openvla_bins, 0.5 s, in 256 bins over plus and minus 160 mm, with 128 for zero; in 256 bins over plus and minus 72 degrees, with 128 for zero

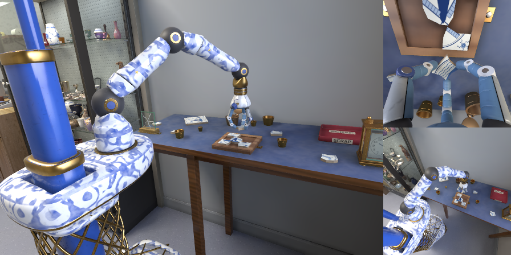R 233 -11 1093, 8 94 32, -52 -23 82, 43, tips 0 -30 146, 25 14 146, -26 15 146. Base. Camera 399, -8 -95 -31

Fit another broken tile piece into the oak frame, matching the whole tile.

94 152 51 133 194 149 50 128 128 128 128 128 128 128 128 128 128 128 128
